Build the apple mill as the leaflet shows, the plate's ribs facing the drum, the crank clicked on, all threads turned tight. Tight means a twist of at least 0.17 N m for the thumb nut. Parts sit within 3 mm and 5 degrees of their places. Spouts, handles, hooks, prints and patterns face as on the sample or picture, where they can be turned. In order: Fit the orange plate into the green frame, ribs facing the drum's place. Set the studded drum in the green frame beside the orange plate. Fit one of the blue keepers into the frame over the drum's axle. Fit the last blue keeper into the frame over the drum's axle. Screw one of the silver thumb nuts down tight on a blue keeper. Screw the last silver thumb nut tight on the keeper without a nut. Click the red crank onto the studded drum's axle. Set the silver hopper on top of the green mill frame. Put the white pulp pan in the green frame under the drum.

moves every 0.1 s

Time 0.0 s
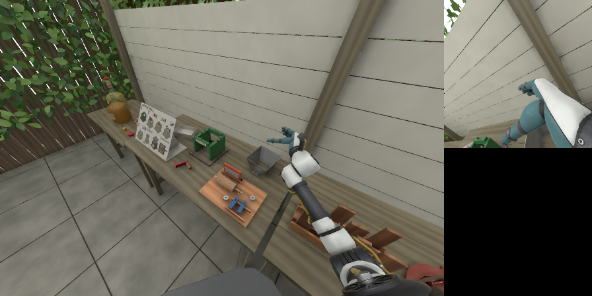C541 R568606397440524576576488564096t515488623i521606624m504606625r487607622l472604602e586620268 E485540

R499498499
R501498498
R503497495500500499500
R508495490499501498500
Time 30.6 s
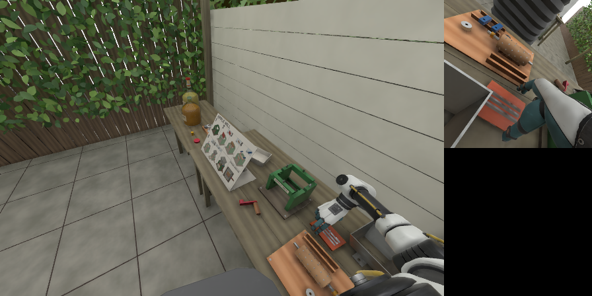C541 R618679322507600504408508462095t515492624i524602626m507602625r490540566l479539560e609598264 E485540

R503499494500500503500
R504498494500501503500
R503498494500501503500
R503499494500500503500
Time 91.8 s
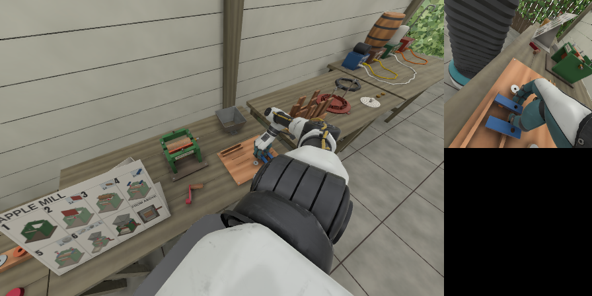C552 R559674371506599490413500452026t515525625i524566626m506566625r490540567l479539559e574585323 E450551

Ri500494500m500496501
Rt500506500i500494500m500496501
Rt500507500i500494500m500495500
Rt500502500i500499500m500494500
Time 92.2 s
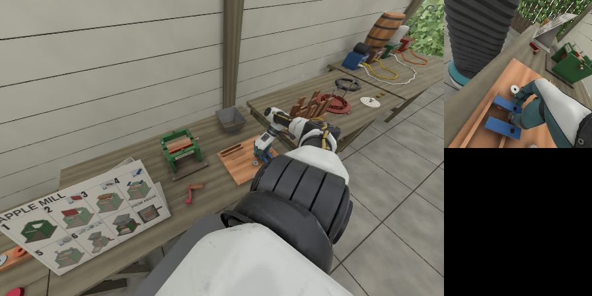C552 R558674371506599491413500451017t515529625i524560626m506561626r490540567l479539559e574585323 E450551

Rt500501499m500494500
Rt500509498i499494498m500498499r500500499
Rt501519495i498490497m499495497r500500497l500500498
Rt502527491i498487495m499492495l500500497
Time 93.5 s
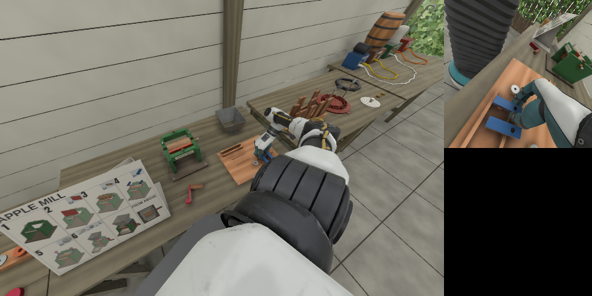C552 R559674371506599490413500451013t515531625i523558626m506559625r490541558l479540552e574585323 E450551

R499494498r500501499l500501499
R497488499
R492481499
R484475499t503525491i498485494r499501499l500501499
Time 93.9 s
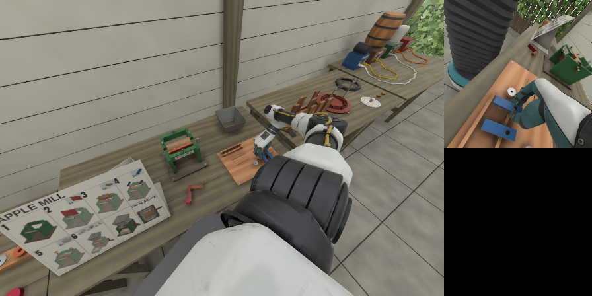C552 R556669371506599490413500452013t515531625i523559626m506559625r490542557l478541551e576580324 E450551

R475471499500501499500
R464470500
R455472500500502500500
R450474500
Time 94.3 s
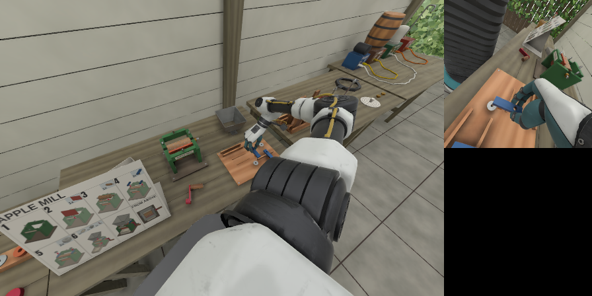C552 R541658372507599490412501453013t515531625i524558626m506559625r490542556l478541551e577566328 E450551

R449475500499502501500
R448475500
R448476500499502501500
R448476501499502501500
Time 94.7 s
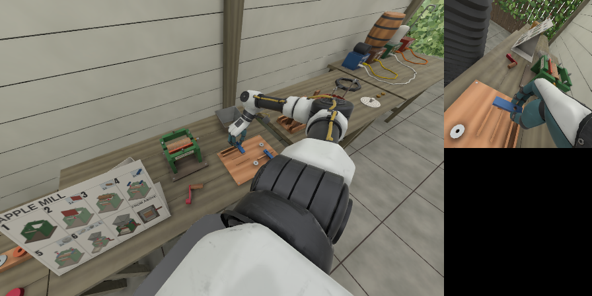C552 R519649372505599489411500455013t515531625i524558626m506559625r490542556l478541551e575569329 E450551

R447476502498502501500
R447477502498502501500
R447479502
R446479502499501501500
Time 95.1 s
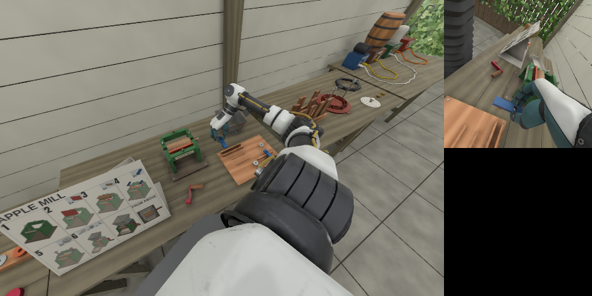C552 R500641373504599486410498457013t515531625i524558626m506559625r490542556l478541551e564587329 E450551

R446480502498501501500
R446481501498501500500
R446482501498501500500
R446483500
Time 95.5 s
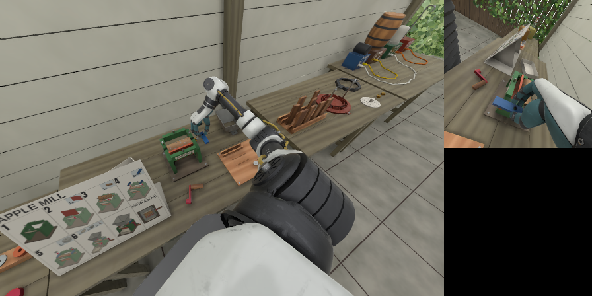C552 R475633375503598483409496459013t514531625i524558626m506559625r490542556l478541551e541599331 E450551

R445485499499501500500
R445488498499500500500
R444490497
R445494495500499499500
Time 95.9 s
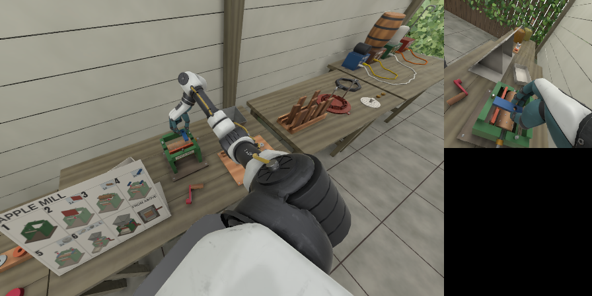C552 R452629374503598481409495459013t514531625i524558626m506559625r490542556l478541551e514600330 E450551

R445498493501498498500
R448503492502498498500
R455509491503498498500
R466514492503498498500
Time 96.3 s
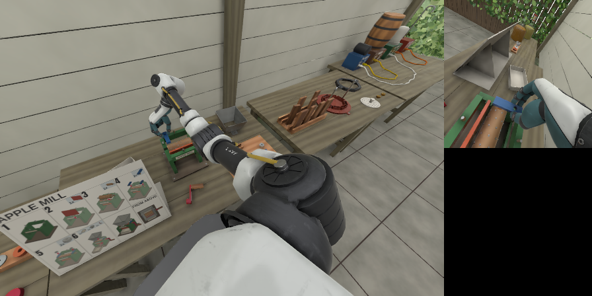C552 R432632372508598483410499456013t514531625i524558626m506559625r490542556l478541551e492593327 E450551

R477515493502498499500
R487513495502499499500
R495509497
R498505497
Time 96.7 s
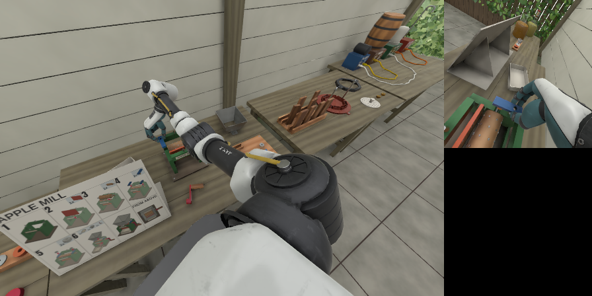C552 R427637370509598485411501455013t514531625i524558626m506559625r490542556l478541551e485590325 E450551

hold
hold
hold
R501498499
R502499499499500500500
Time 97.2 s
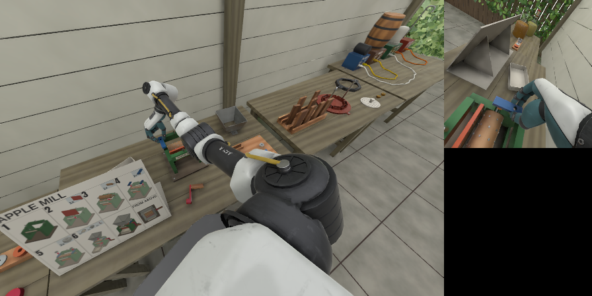C552 R427638370509598485411501455013t514531625i524558626m506559625r490542556l478541551e485590325 E450551

R502500500
R502502499499501500500t505525491r500501500
R502502499499501500500
R501503498
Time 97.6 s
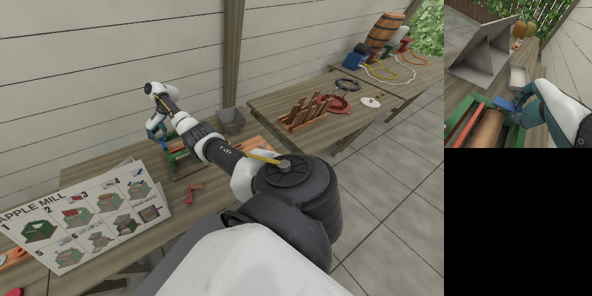C552 R427640371509598483410500455013t515531625i524558626m506559625r490543556l478541551e485589325 E450551

R500503498
R500503498
R501503498
R501503498
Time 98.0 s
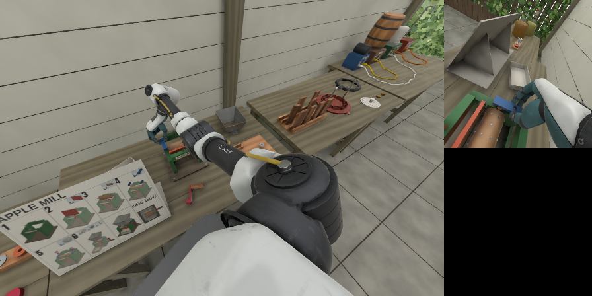C552 R427642371509598483411500455013t515531625i524558626m506559625r490543556l478541551e484589325 E450551

R500503498
R500502499
R501503498
R501503498
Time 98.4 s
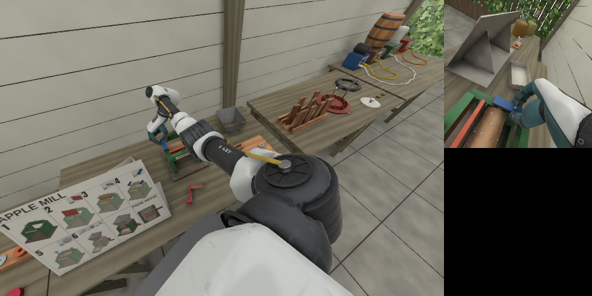C552 R427644371509598483411500455013t515531625i524558626m506559625r490543556l478541551e484588326 E450551

R501504498
R500502498
R500502498
hold
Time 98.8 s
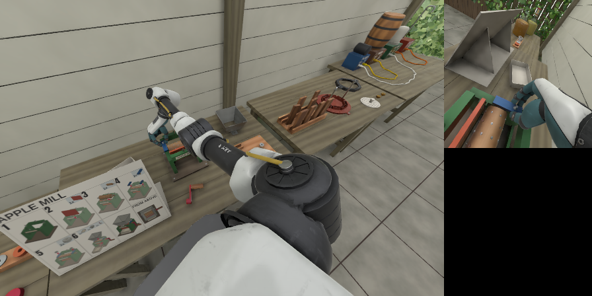C552 R427646371509598483410500455013t515531625i525558626m506559625r490543556l478541551e483587326 E450551

hold
Rt502519494i497488496m500492497
Rt501507499i499496499m500497499
Rt500499500i500501500m500501500
Rt500497500i500503500m499503500
Rt500496500i500505500m500505500
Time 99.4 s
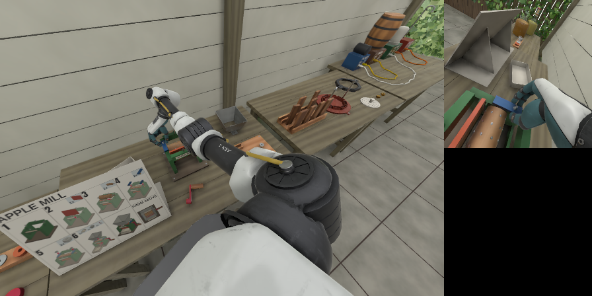C552 R427646371509598483411500455017t515528625i524560626m506561625r490543556l478541551e483586326 E450551

Rt500492499i500513499m500511500r500498503l500499504
Rt500495499i500510499m500508500r500497504l500499503
Rt500498499i499506499r500498506l501498506
Rt500501500l500500503
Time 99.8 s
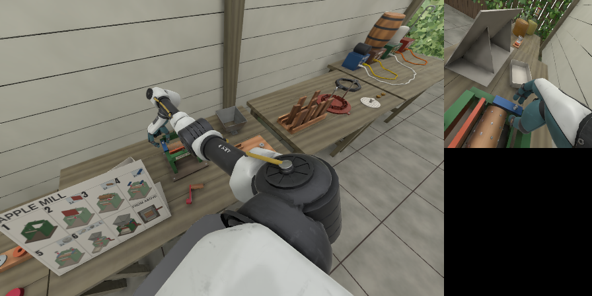C552 R427646371509598483410500455033t515523624i524571625m506570625r490540561l478540556e483587326 E450551

Rl500500503
R501497498i500499500r500500502l500500502
R501494498r500500502
R501490498r500500502
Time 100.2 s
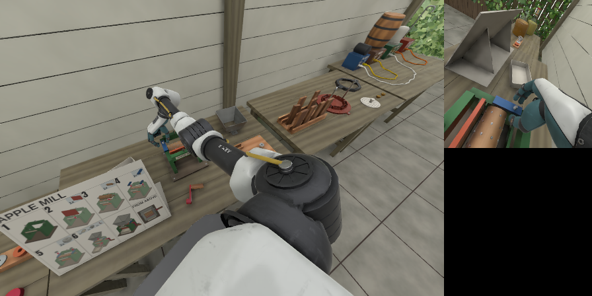C552 R427645371509598483410500455031t515523624i524570625m506570625r490540564l478540558e483587326 E450551

R501483497r500500502l501500501
R501479497
R501481498
R501486498l500499501
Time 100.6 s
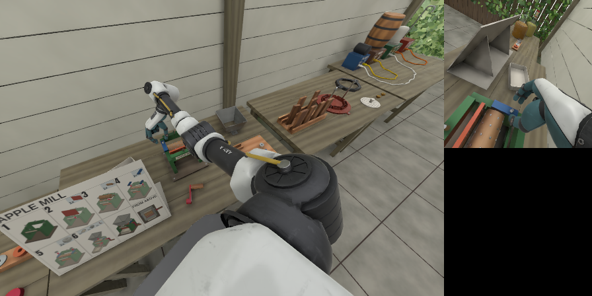C552 R427638371509598483410500455031t515523624i524570625m506570625r490540566l479540559e485589325 E450551

hold
R500497498
hold
hold
hold
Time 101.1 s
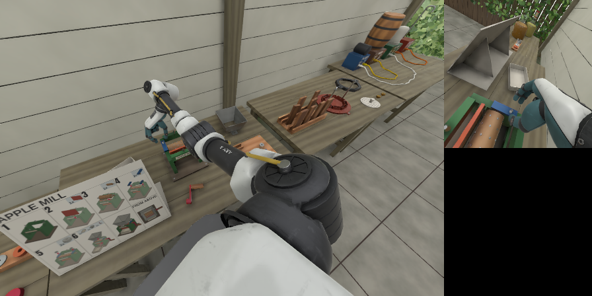C552 R427637371509598483410500455031t515523624i524570625m506570625r490540566l478539560e485589325 E450551

R505495499i500501500
R511492501501499501500
R521490504
R530489505502498501500
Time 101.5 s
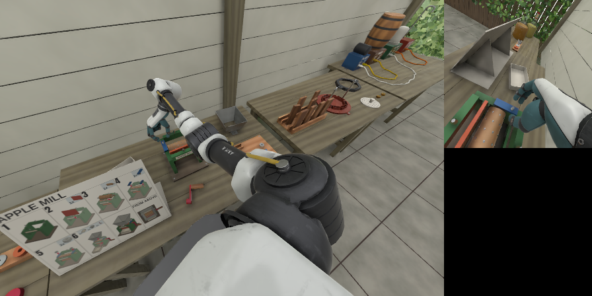C552 R432635372508598484411500455032t515523624i524570625m506570625r490540566l478539560e489592326 E450551

R541488507502497502500
R549490507502497503500
R554493507502497503500
R555498506502498503500
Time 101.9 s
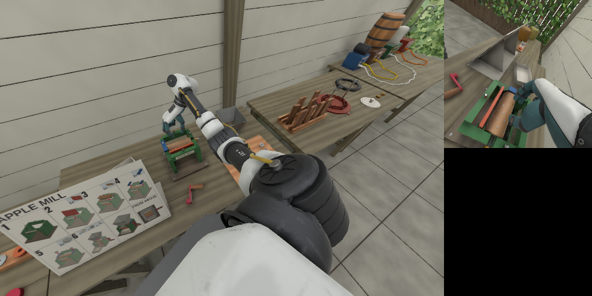C552 R451632375505599488413498451032t515523624i524570625m506570625r490540566l478539560e507599329 E450551

R555502505502499504500
R555505504502499504500
R555508503501499503500
R554510503501499503500
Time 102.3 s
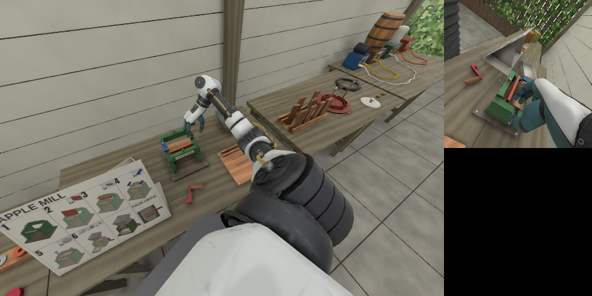C552 R470634378501600491414496449032t515523624i524570625m506570625r490540566l478539560e533600331 E450551

R554511503502499503500
R555512502502500503500
R554513501502500503500
R554515500
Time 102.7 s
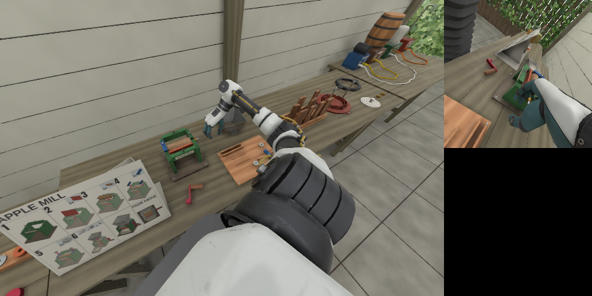C552 R495640379496600493415493448032t515523624i524571625m506570625r490540566l478539560e557591330 E450551

R553516500502500502500
R552516500502500502500
R553516500502499501500
R552516499502499501500
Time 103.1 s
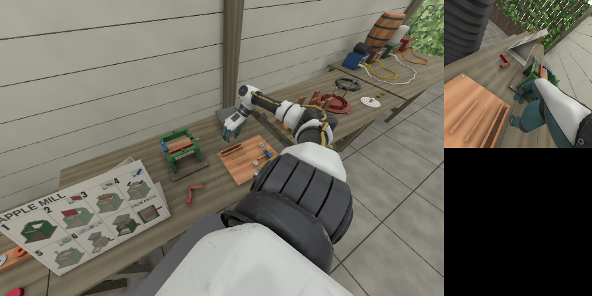C552 R518648380494600496415493448032t515523624i524571625m506570625r490540566l478539560e571578329 E450551

R552517498502500501500
R552517498503500500500
R552517497503499499500
R551517496503499499500
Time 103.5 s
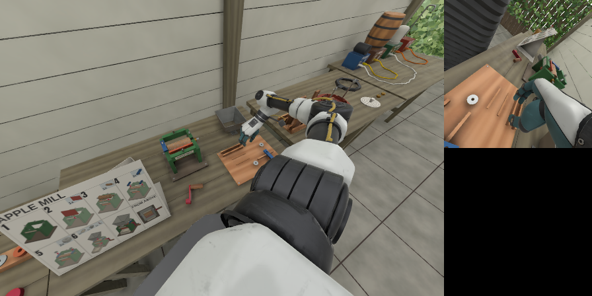C552 R539656380493600500415494447032t515523624i524570625m506570625r490540566l478539560e576570328 E450551

R551518496503499498500
R549517496503499498500
R542514495503499498500
R533511495502499498500
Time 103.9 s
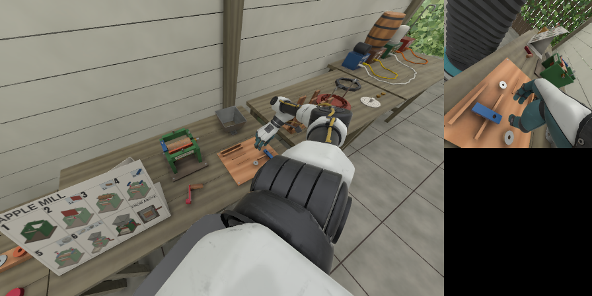C552 R560664379494600505416498446032t515523624i524571625m506570625r490540566l478539560e576574326 E450551

R523507496501499498500
R514504497501499498500
R506500498
R501498498
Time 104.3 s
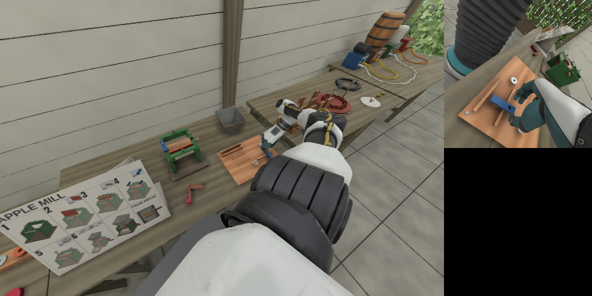C552 R568667379496600506417500445032t515523624i524571625m506570625r490540566l478539560e575578325 E450551

hold
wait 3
R497497497
hold
hold
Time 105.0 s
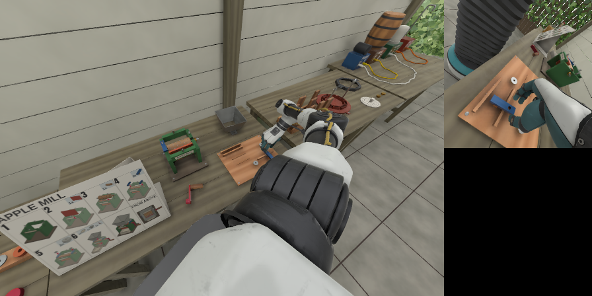C552 R567667379497600506417501445032t515523624i524571625m506570625r490540566l478539560e575578325 E450551

hold
R498498497
R498501496500499500500
R498505495
R497508496500499500500
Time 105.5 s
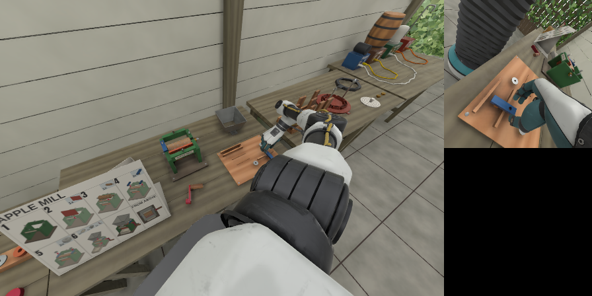C552 R567668378496600506417500444032t515523624i524571625m506570625r490540566l478539560e575579325 E450551

R498510497
R497511497
R498508496
R498504497
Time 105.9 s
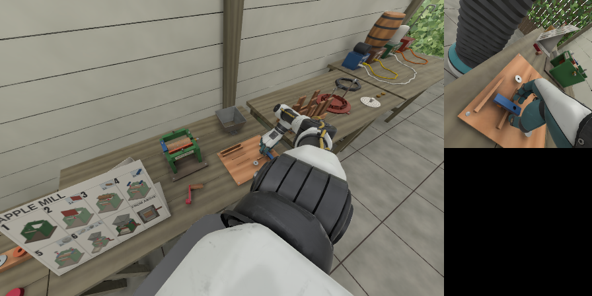C552 R567673378496600506417500444032t515523624i524571625m506570625r490540566l478539560e571585325 E450551

R499500497500500500500
hold
hold
Rt500505500i500496500m500495500
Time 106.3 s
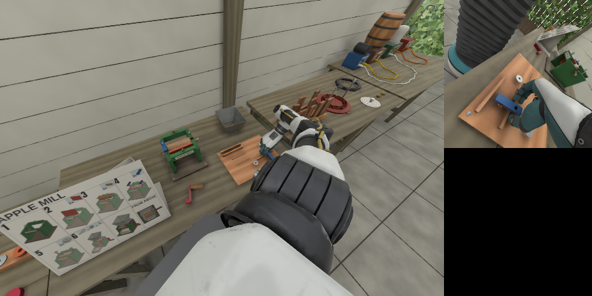C552 R567674378496600505417500444032t515523624i524570625m506570625r490540566l478539560e570586325 E450551

hold
Rt500505500m500495500
Rt500505500i500496500m500495500
R498497498i500496500m500495500
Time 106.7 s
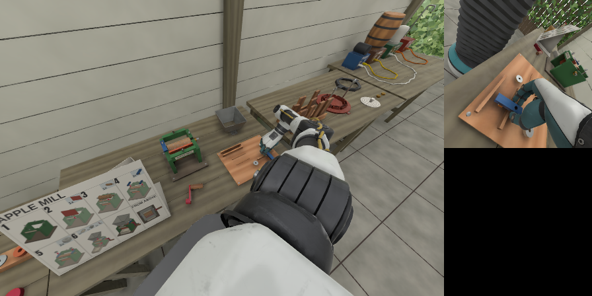C552 R567674378496600505417500444019t515530625i524566625m506563625r490540566l478539560e570586325 E450551

Rt500504500i500496500m500495500
Rt499500500i500496500m500499500
Ri500496501
Ri500495500
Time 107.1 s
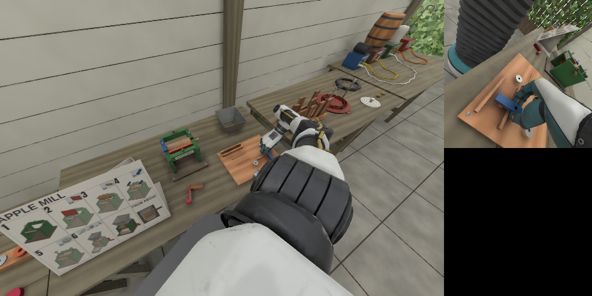C552 R567674378496600505417500444017t515530625i524562626m506562626r490540566l478539560e570586325 E450551

Ri500494500
Rt501506499i500497499m500498499
Rt502515496i499494498m500494498r500500498l501501498
Rt503523492i498491496m500490496r500500497
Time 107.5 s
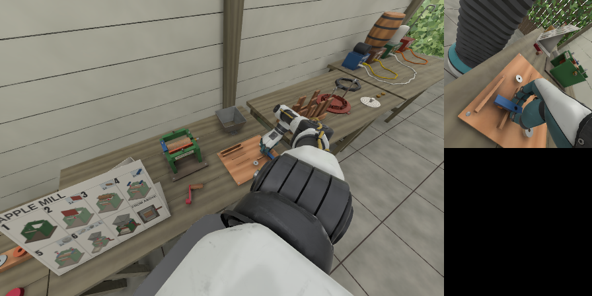C552 R567674378496600505417500444015t515531625i524560626m506561625r490540565l479539559e570586325 E450551

Rt503524491i498488495m500489495l501501497
Rm499489495r500500497
Rm499488495r500500497l500500498
Ri497488496l500500498
Rr500500497l500500498
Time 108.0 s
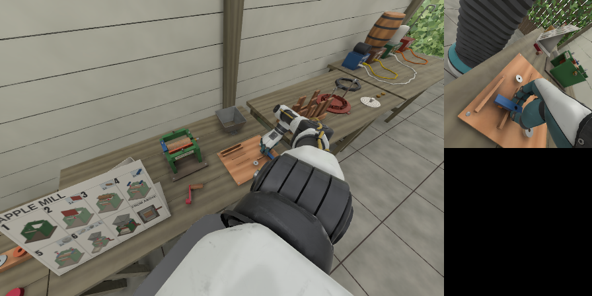C552 R567674378496600505417500444013t515532624i525560625m506561625r490540561l479540556e570586325 E450551

hold
Rm499489495r500501497l500501498
hold
hold
R498494498r500501498l500501498
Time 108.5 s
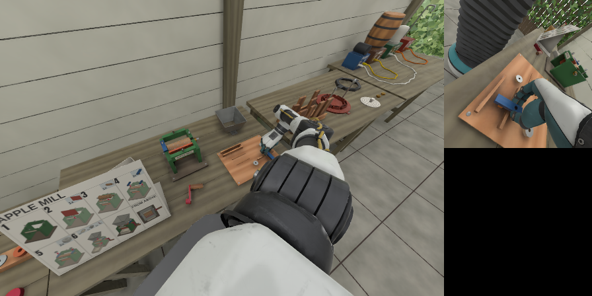C552 R567674378496600505417500444013t515532624i524560626m506561625r490541558l478541553e570586325 E450551

R498489498
R495482498
R489476499i498487495r500502499
R479471499
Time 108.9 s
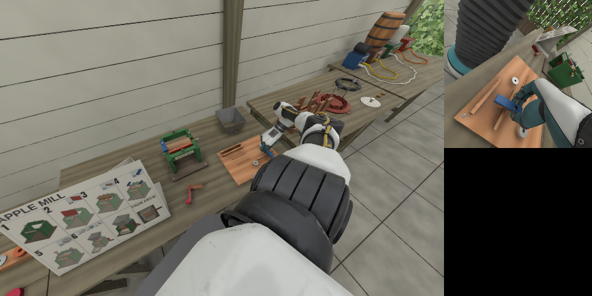C552 R566670378496600506417500444013t515532624i524560626m506561625r490542556l478542551e575579325 E450551

R469468500499501501500
R460468501
R453469502499502501500
R450470502499502500500
